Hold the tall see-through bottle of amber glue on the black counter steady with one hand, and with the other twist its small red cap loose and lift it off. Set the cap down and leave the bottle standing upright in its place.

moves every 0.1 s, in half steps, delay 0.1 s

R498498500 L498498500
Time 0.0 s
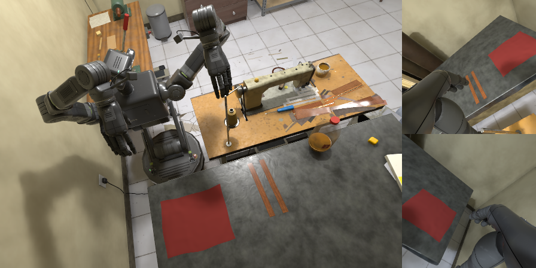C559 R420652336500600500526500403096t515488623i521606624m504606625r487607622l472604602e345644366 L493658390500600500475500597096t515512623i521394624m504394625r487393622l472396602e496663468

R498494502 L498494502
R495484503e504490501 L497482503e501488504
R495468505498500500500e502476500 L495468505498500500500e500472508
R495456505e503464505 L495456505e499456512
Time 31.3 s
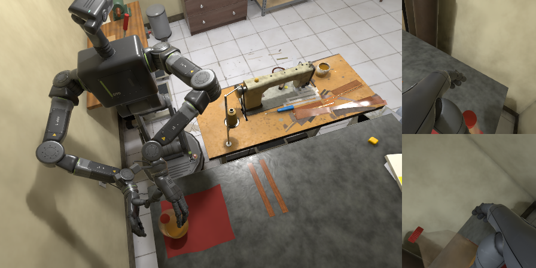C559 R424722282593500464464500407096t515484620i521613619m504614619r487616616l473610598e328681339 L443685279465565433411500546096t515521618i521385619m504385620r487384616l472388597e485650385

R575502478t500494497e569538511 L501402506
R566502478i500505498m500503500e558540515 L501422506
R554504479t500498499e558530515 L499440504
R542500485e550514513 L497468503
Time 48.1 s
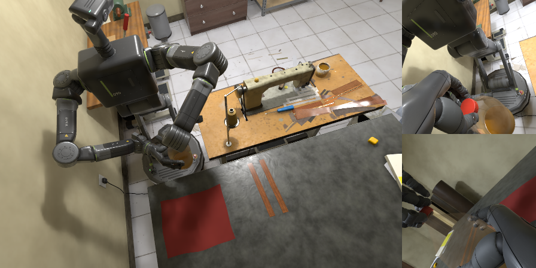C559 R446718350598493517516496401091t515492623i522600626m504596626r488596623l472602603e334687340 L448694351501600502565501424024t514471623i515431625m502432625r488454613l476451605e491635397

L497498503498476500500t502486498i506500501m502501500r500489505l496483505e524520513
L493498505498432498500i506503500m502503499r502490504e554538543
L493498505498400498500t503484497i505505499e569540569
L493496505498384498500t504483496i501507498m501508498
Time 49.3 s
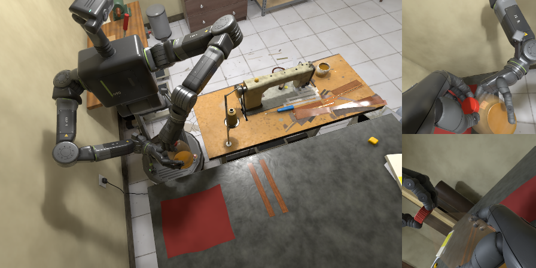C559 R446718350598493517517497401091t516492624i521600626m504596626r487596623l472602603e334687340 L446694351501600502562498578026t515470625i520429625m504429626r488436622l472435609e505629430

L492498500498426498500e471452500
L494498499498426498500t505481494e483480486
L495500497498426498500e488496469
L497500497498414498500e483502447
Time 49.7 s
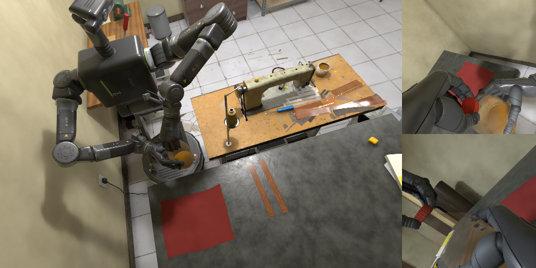C559 R446718350598493517516497401091t517492624i520600626m504596626r487596623l472602603e334688340 L445693350501600503509497600026t517470625i520429625m504430626r488436622l472435609e500623427

L495498495498402498500e462486430
Rt499544498r501492501 L495498495498390498500
L495498493497386495500
L497498493497384495500e399452418
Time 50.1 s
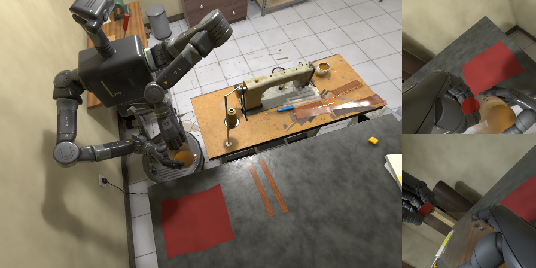C559 R446718349598493517516497401091t517492624i520600626m504596626r487596623l472602603e334687340 L445693349500600502448498585026t518470625i520429625m504430626r488436622l472435609e489617413

L499498494499384496500
L503498497499384496500
Rt497544497i500472503r502493500 L504500499499382496500e424498438
L506498499499384496500e430502448
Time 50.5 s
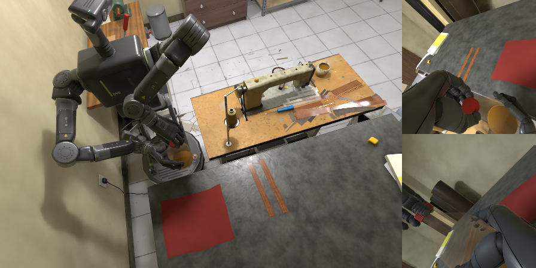C559 R446718349598493517516498401091t517492624i520600626m503596626r487596623l472602603e334687340 L445693348500600502401500510025t518470625i520429625m504430626r488436622l472435609e472613399

L504498499499384496500e440504458
L502498500500412498500
L500498500500456498500
L502498502
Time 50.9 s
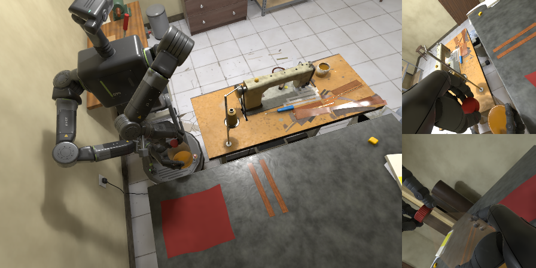C559 R446718349598493517516498401090t517493624i521600626m503596626r487596623l472602603e334687340 L446693348501600502412501453025t519469625i520429625m503430626r488436622l472435609e464614393

Rt496544497r501491501
Lt500481494
hold
L500494500
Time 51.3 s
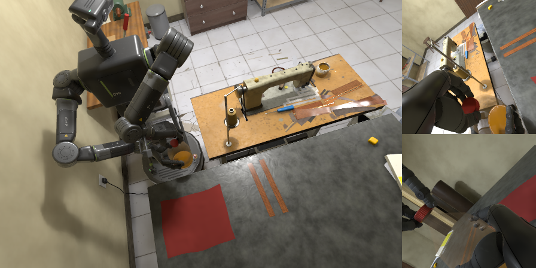C559 R446718350598493517516497401090t516493624i521600626m503596626r487596623l472602603e334687340 L446693348501600502412502452025t518469625i520429625m503430626r488436622l472435609e464614393

L500488500
L500478500
L498470502
L498462502
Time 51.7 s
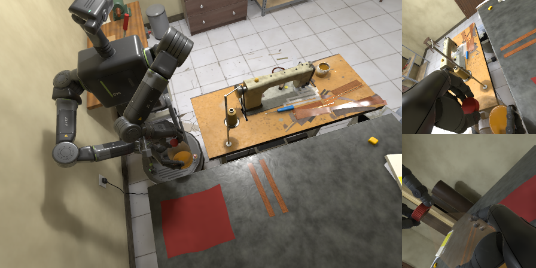C559 R446718350598493517517497401090t515493624i521600626m503596626r487596623l472602603e334687340 L446690348501600502412502452025t518469625i520429625m503430626r488436622l472435609e464613394

L498460502t500486496i500507499m501506498
L498474502
hold
hold
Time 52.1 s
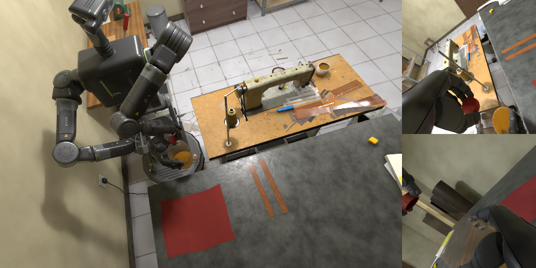C559 R446718350598493517516497401090t514493624i521600626m504596626r488596623l472602603e334687340 L446684348501600502412502452026t518469625i521428626m504429626r488436622l472435609e464611395

R498498500 L502498500
R498496489500502500500 L513496495498500502500
R498496473500506500500 L529492488495500503500
R496494454498510500500 L548490480e519502508
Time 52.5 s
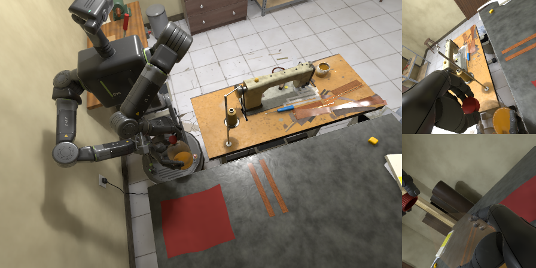C559 R446718348599493516515497401090t514493624i521600626m504596626r488596623l472602603e334687340 L448684347500600501412501452026t518469625i521428626m504429626r488436622l472435609e466612396

R495496439500514500500 L564490471
R493494421500518500500 L580496462
R492494408500522500500 L590508456
R493494402500522500500e500492498 L581540459t500485496i499508498
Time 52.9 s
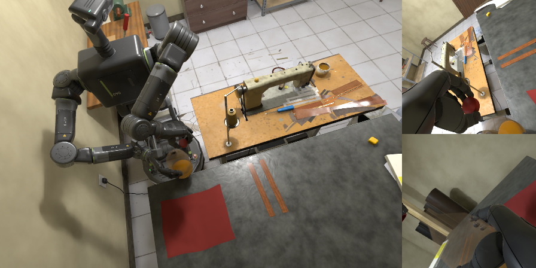C559 R445717333600493505505497400090t514493624i521600626m504596626r488596623l472602603e332686340 L462683340499600500412500452026t518469625i521428626m504429626r488436622l472435609e471615396

R493494402500522500500e511490498 L563572467t501483495i499509498m501507498
R491494402500522500500t500544497r500492501 L540598476t501482495i499510498e528564467
R491494404500522500500 L522606484t501481494m501508497e528572465
R491494404500524500500 L508614492e526582465
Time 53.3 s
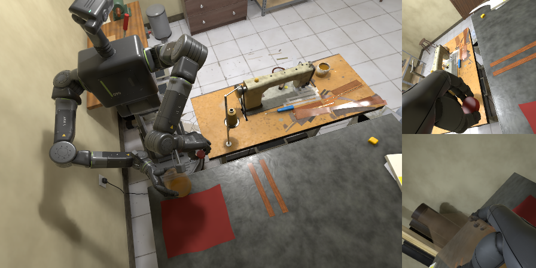C559 R444717312599493490489497401090t514493624i521600626m504596626r487597623l472602603e334685340 L475699333499600501412500452026t518469625i520428626m504429626r488436622l472435609e477627390

R492494406500524500500 L501612494e518578467
R492496406500522500500 L499614496t500484495i499509498m501507498e517588469
R495496411500520500500 L497610493t500486496i500508499m500506499e510586472
R496502425500518500500 L499608494e508590475
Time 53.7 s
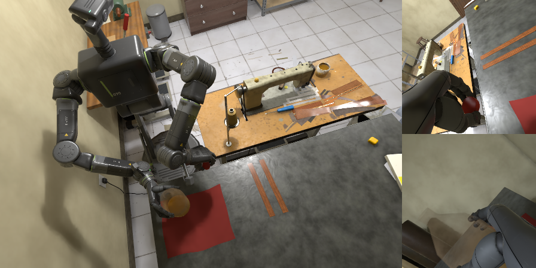C559 R443716291596493475474496403090t514493624i521600626m504596626r487597623l472602603e339686341 L476723331500600501412500452026t518469625i520428626m504429626r488436622l472435609e480644384

R497502438500516500500 L499602494m500506498
R498504454500512500500t501544498 L500588498t500484495i499509498m501507497
R498502471500508500500 L498570498t500483495i499510498e496566489
R497500485 L498552500t500481494i499511497m501508497e499552494
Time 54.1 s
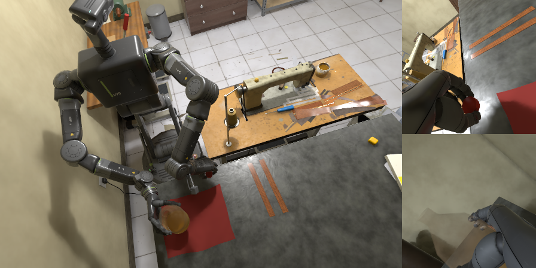C559 R443718278594493465465496406090t514493624i521600626m504596626r487597623l472602603e345688342 L476744330500600500412500452026t518469625i521428626m504429626r488436622l472435609e480659380

L498536500t500486496i500508499m501506499e497538495
L498518500e495520495
R495496503 Le497508497
Li499508498
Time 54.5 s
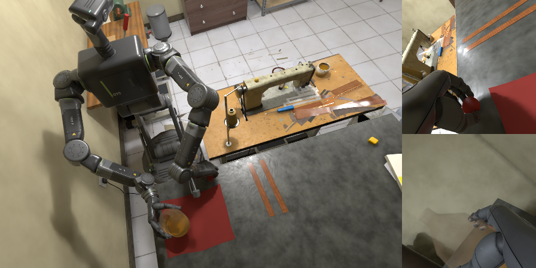C559 R443718277593493464464496407090t515493624i521600626m504596626r487596623l472602603e345689343 L476751329500600500412500452026t518469625i521428626m505429627r488436622l472435609e480664380

hold
hold
R498506502 L497506503
R498516502 L495514503
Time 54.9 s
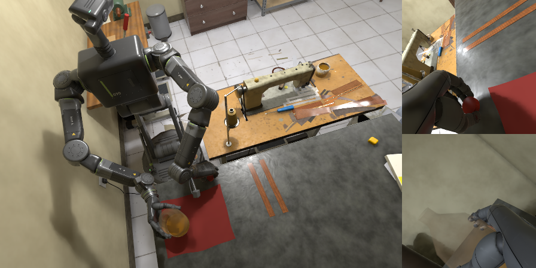C559 R443718277593493464464496407090t515493624i521600626m504596626r487596623l472602603e345689343 L476751329500600500412500452026t518469625i521428626m505429627r488436622l472435609e480664380

R497520503 L495518503
R499516504 L498516502
R498512502 L500512502
R498508502 L500508502
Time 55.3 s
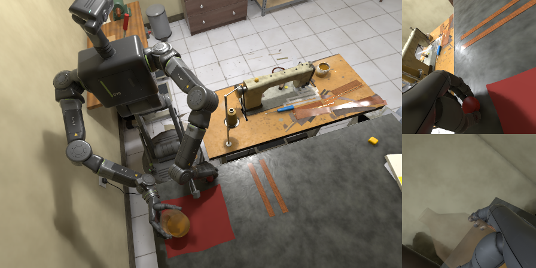C559 R443723277593493464464496407090t515493624i521600626m504596626r487596623l472602603e346692344 L476755329500600500412500452026t518469625i520428626m505429627r488436622l472435609e479667379

R498504502 L498504502
R497502503 L497502503
L497502503
L498502502
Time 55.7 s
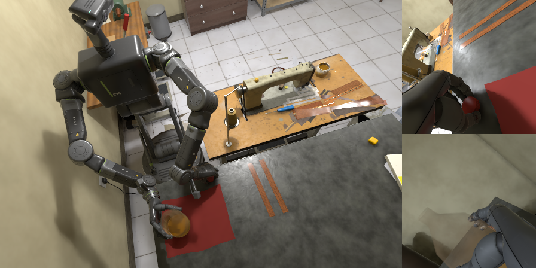C559 R443723277593493464464496407090t515493624i521600626m504596626r487596623l472602603e347692344 L476756329500600500412500452026t518469625i520428626m505429626r488436622l472435609e479667379

Lt500483495i499509498m500507498
Lt500482495i499510498
Lt500481494m500508498
R500502502t500523502i499486502m500491500r500496500 Lt500491497i500505499m500504499
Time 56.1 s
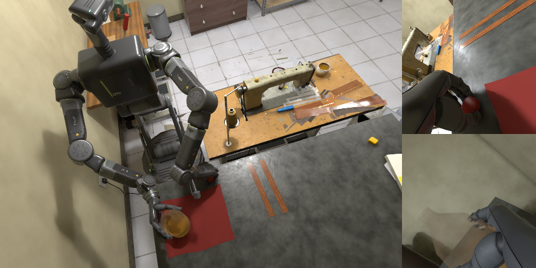C559 R443723277593493464464496407090t516493624i521600626m504596626r487596623l472602603e347692344 L476756329500600500412500452026t518469625i520428626m504429626r488436622l472435609e479668379

Rt499500500i500499500m500499500r500500501 Lt500501500i501500500m501500500
Rt500499500i500501500m500501500r500501500l500501499 Li500499500m500499500r500499500l500499500
Rt499499500i500501500m500501500r500501500l500502499 Lt500501500i500498500m500498500r500498500l500498500
Rt499500500i499500500m500501500r500502500l500503498 Lt500502500i499498500m500497500r500497500l500497500
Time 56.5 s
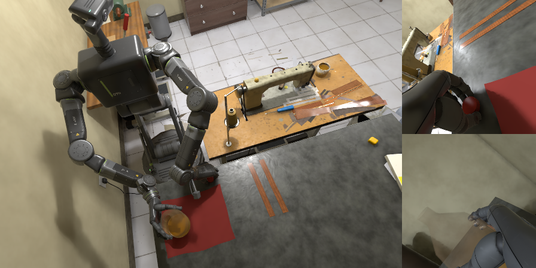C559 R443723277593493464464496407096t516488623i522603625m504598626r488598623l472603603e347692344 L476756329500600500412500452029t518471625i521427626m504428626r488436622l472434609e479668379

Ri499500500m500502500r500503500l500503498 Lt500503500i500497500m500497500r500496500l500496500
Rt499496498i499507496m500511498r500510497l501505496 Lt499514500i500493500m500491500r500490500l500489500
Rt499490495i498515491m500518493r500516493l500512491 Lt497520499i500491500m500487500r500487500l500487500
Rt499489494i498515489r500512494l499512491 Lt497520498m500487499
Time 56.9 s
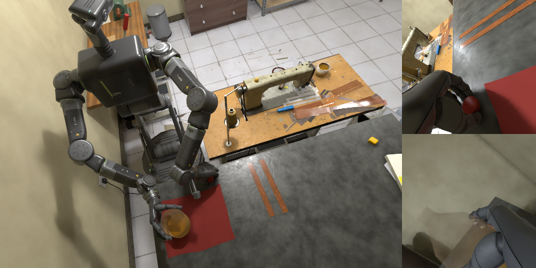C559 R443724277593493464464496407096t515484621i522608623m504606625r488606621l473605601e347693344 L476756329500600500412500452041t518477625i520421626m504423626r487428622l472425610e479668379

R498496502t500495497i500507496m500507496r500507496 Lt497512498i501495499m500491499
Ri500498501m500501499 Lt499500500
Rt500502500i501496503m500499500 Lt500495501m500503500
Rt500501500i500497502r500501500l499500500 Lt500494501m500506501
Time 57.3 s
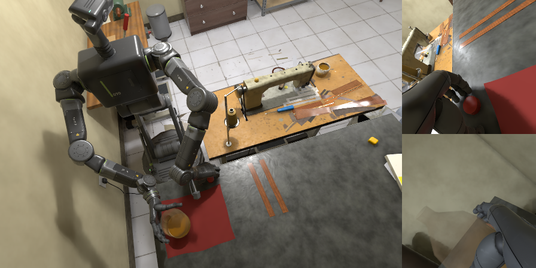C559 R443724277593493464464496407096t515478617i521616617m504616620r487616616l472615595e347693344 L476756329500600500412500452061t515490624i521415625m504412625r487420622l472419610e479668379

Rl500499501 Lm500507501
Li500506500m500504500
Lt501500500i500502501m500502500
Lt501494500i500504501m500501500
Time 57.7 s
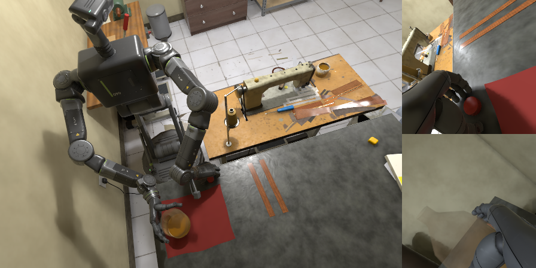C559 R443724277593493464464496407096t515478617i521615618m504616620r487617616l472613596e347693344 L476756329500600500412500452054t515486624i521418625m504417625r487420622l472419610e479668379

Lt501488499i500505500m500503500
Lt501485498i499508499m500504499
Li499509499m500505499
Lt499510501i500499500m500501500
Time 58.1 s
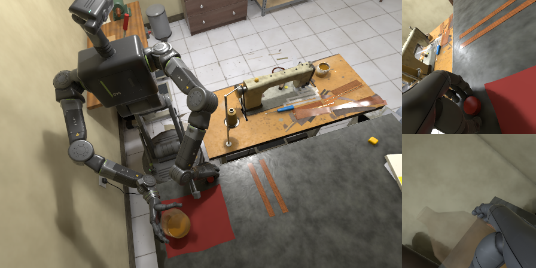C559 R443724277593493464464496407096t515478617i521615618m504616620r487617616l472613596e347693344 L476756329500600500412500452035t516472623i521424625m504421624r487420622l472419610e479668379

hold
Li501495501
Lt500507500
Lt500505500
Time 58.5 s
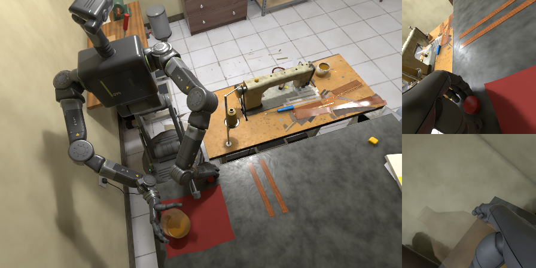C559 R443724277593493464464496407096t515478617i521615618m504616620r487617616l472613596e347693344 L476756329500600500412500452048t515484624i521421625m504421625r487420622l472419610e479668379

L500498502t500504500i500496500m500498500r500498500l501498500
R489496506 L500486502t500507500i500490499m500492500r500493500l501492500
R479496510 L500468502t500512500i500482499m500487500r500487500l501490499
R466494513 L498444502t500515500i500484499m500484500r500484500l500489497
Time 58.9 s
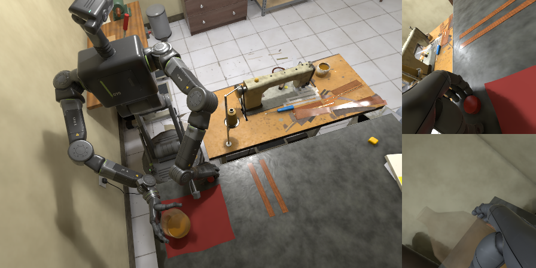C559 R441724278593493464464496407096t515478617i521615618m504616620r487617616l472613596e345692344 L476755329500600500412500452062t515491624i521414625m504416625r487415622l473412610e480666379

R457492517 L498426502t500517499i500487500m500483500r500486500l500490496e510456508
R446490521 L497410503493500496500t500514498m500486500r500489500l500491496e511442513
R437490525 L497398503486502491500i500494499r500491500l499492496e516430522
R429488523 L495396503480510489500l499494497
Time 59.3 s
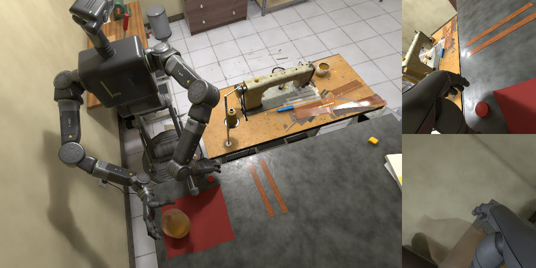C559 R432723281593493464464497407096t515478617i521615618m504616620r487617616l472614596e333689341 L476739329502600497412500452096t515510623i521397625m504395625r487397622l473400605e483654383

R424490518500500500500 L493406503480518489500
R423486507 L492414498477524491500
R424484500 L490420492477528491500
R429484495 L485424484479530493500e510454529
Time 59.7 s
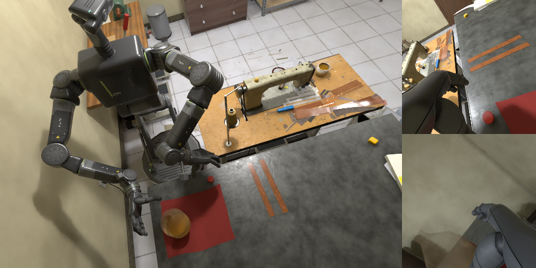C559 R415720284593493464463497407096t515478617i521615618m504616620r487617616l472614596e318686340 L475718328507597478405500467096t515512623i521394624m504394625r487393622l472396602e487643390

R438486492 L480426477479530493500e507458526
R450488493 L476432470479530495500e503466521
R464490496 L473438463478530497500e502474517
R482494500 L468446458478530499500e498480510
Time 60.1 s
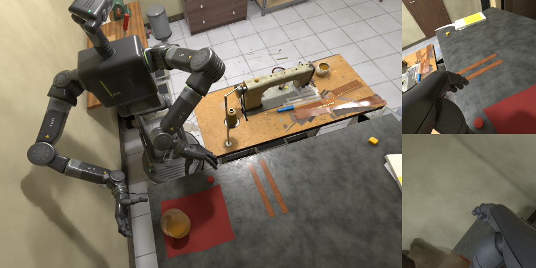C559 R405718282593493464464497407096t515478617i521615618m504616620r487617616l472614596e309683341 L470704321504593463401500489096t515512623i521394624m504394625r487393622l472396602e488635394

R494496501 L465452453476530499500
L462460449475530501500
L461464444477530501500
L461468444477530503500
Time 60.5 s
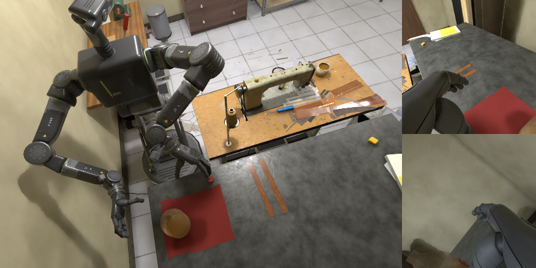C559 R404718282593493464464497407096t515478617i521615618m504616620r487617616l472614596e309683341 L463696311496586450400500507096t515512623i521394624m504394625r487393622l472396602e488634395

L460470442476530505500
L462474442476530507500e499508494
L462478440476530507500e498510491
L465488445478528505500
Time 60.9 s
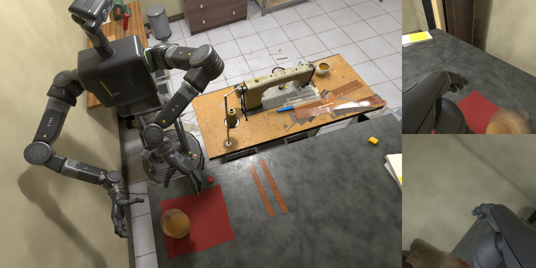C559 R404718282593493464464497407096t515478617i521615618m504616620r487617616l472614596e309682341 L455691298481577439404500529096t515512623i521394624m504394625r487393622l472396602e487635394

L468498450482524506500
L476504460486520507500
L484506472489514506500
L493504486
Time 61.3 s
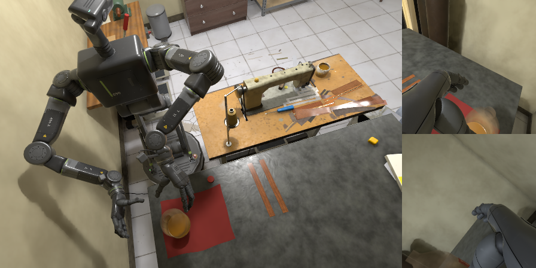C559 R404718282593493464464497407096t515478617i521615618m504616620r487617616l472614596e309682341 L448690288468569435410500544096t515512623i521394624m504394625r487393622l472396602e487640391

L497500497498502502500
hold
hold
hold
hold
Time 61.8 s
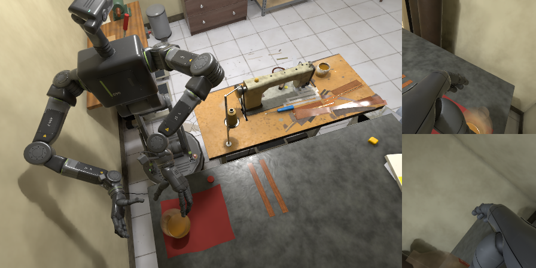C559 R404718282593493464464497407096t515478617i521615618m504616620r487617616l472614596e309682341 L448690286466567434411500546096t515512623i521394624m504394625r487393622l472396602e487641391

hold
L502498502
R502498502
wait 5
Lt500501500i500499500
Lt501506498i500492497m500495498r500498499
Lt500514493i500484491m500487493r500491495l500496497
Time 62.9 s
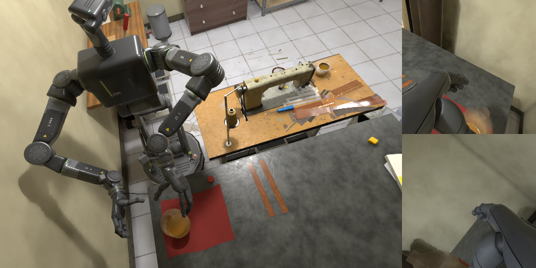C559 R404718282593493464464497407096t515478617i521615618m504616620r487617616l472614596e309683341 L448690287466567434411500546096t515516621i521389622m504391624r487392621l472395602e487641391

Lt499519488i500482487m500484490r500483489l499488491
Lt498516488i500484487m500485489r500483487l499485488
Lt498510491i500490490m500488490l498484485
Lt501504495i500496495m500492493r500492493
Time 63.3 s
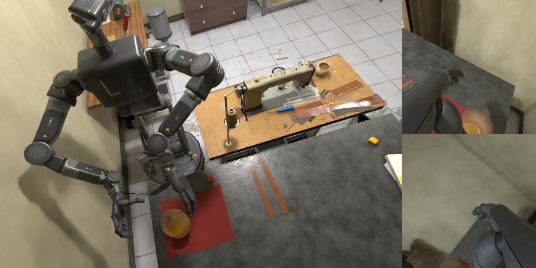C559 R404718282593493464464497407096t515478617i521615618m504616620r487617616l472614596e309683341 L448690287466567434411500546096t513535609i521371609m504374612r487374609l471381590e487641391

Lt502502497r500495496l499494493
hold
L498508500t500494506i500507506m500507506r500507506l502506507
L497524497t500488510i500512510m500512510r500512510l502510511
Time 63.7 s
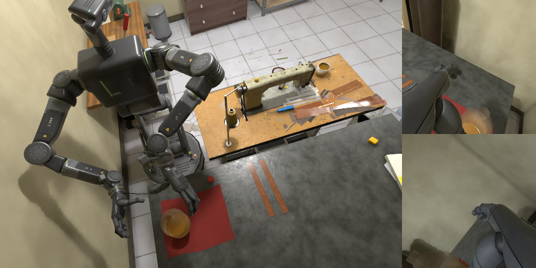C559 R404718282593493464464497407096t515478617i521615618m504616620r487617616l472614596e309683341 L448691286466567434411500546096t515535608i521372609m504371610r487371606l470377585e487641391

L494546490t500489509i500512510m500513510r500512509l502510510e498544481
L491568484t500491505i500506504m500506504r500506504
L490582479t500498502m500501500r500503502
R500498502 L487582477t500502498i500503501m500501500e486572472
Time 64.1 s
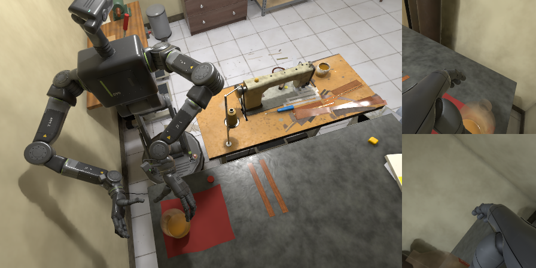C559 R404718282593493464464497407096t515478617i521615618m504616620r487617616l472614596e309683341 L446704283466567434411500546096t515523617i521383617m504382618r487383615l472387596e486651386

L487578477t500504497i500501501m500502501
L486566479t500499500m500502502
L488548481t500497502i500499500m500499500e483554484
Re506494499 L489536485t500495502i500503501m500501500e487548485
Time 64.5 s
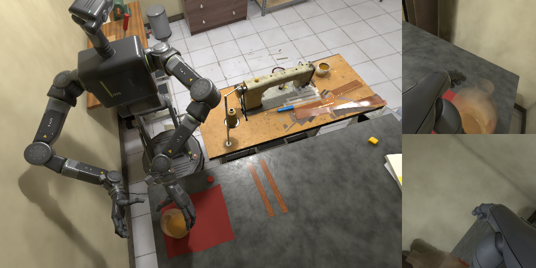C559 R404718282593493464464497407096t515478617i521615618m504616620r487617616l472614596e309683341 L443719277466567434411500546096t515523617i521384618m504383619r487383616l472387596e482664381

L494524490t500500501i500501500m500501500
Lt501500500
Lt500501500
Li500499500
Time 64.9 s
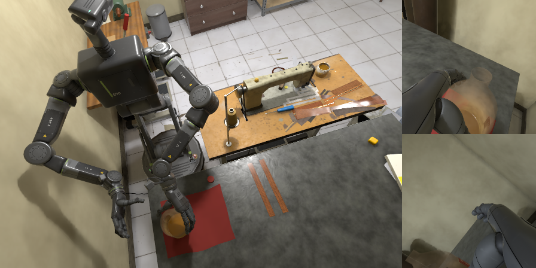C559 R404718282593493464464497407096t515478617i521615618m504616620r487617616l472614596e309682341 L443722276466567434411500546096t515522618i521384618m504384619r487383616l472387596e481668380

Lt499500500
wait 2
Lt500494503i500506503m500504503r500506504l500505504
Lt500489506i500511506m500510506r500511506l500510507
Li500512506m500511505r500513505l500510507
Lt500491504i500511504m500512503r500513502l500509506
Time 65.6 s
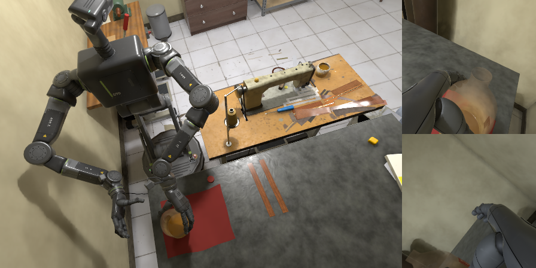C559 R404718282593493464464497407096t515478617i521615618m504616620r487617616l472614596e309682341 L443721276466567434411500546096t515514622i521393623m504393625r487394621l472395602e481668380

Lt500499500i500499499m500511501r500506500l500507504
Lt501483504i499505501m500501500r500499500l500501500
Lt502466505i499512503m500503501
Lt502453502i499522504m500509501r500499500
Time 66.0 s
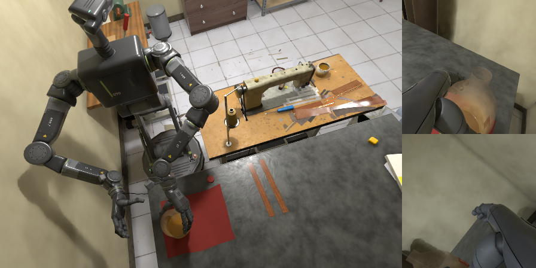C559 R404718282593493464464497407096t515478617i521615618m504616620r487617616l472614596e309682341 L443721276466567434411500546096t516506625i521396624m504395625r487397622l472402605e481668380

Lt501459501m500513501r500506501
Lt500456498i499528504m500520500l500499500
Lt500457498i499528504m500520500r500507501l500501501
hold
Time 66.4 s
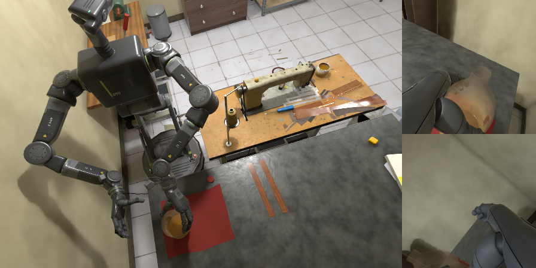C559 R404718282593493464464497407096t515478617i521615618m504616620r487617616l472614596e309682341 L443721276466567434411500546090t515504625i521400625m504398625r487400622l472402605e481668380

hold
Li500524503m500516500
hold
hold
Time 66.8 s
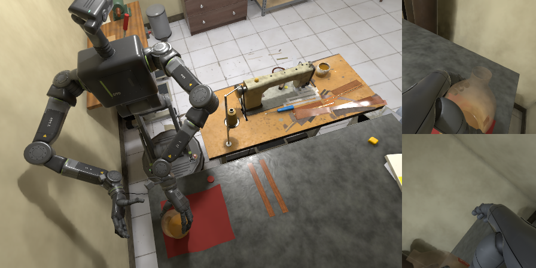C559 R404718282593493464464497407096t515478617i521615618m504616620r487617616l472614596e309682341 L443721276466567434411500546089t515504625i521400625m504399625r487401622l473404607e481668380

hold
hold
hold
hold
L500484502
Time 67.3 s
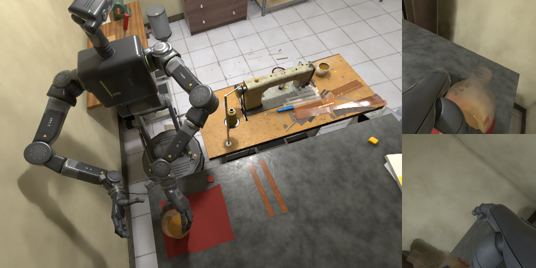C559 R404718282593493464464497407096t515478617i521615618m504616620r487617616l472614596e309682341 L443721276466567434411500546089t515504625i521400625m504399625r487401622l473404607e481668380

L500466502t499457498r501505501
L500442502
L500422502e505460505
L499404504t503457499i499523503m501516500e504446509
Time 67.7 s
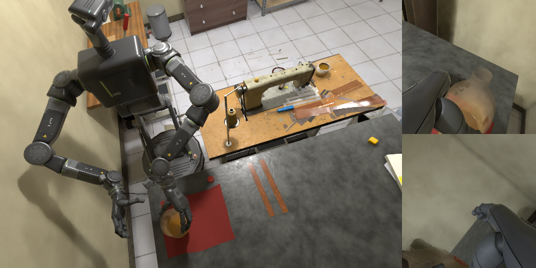C559 R404718282593493464464497407096t515478617i521615618m504616620r487617616l472614596e309682341 L443714276466567434411500546089t512504625i521401626m504399625r488401622l473404607e482663381

L501390504e501442506
L503386505500496500500e498444508
L511390507500490500500e494446507
L526390512500486500500t504456499i499522503r500504500e499448512
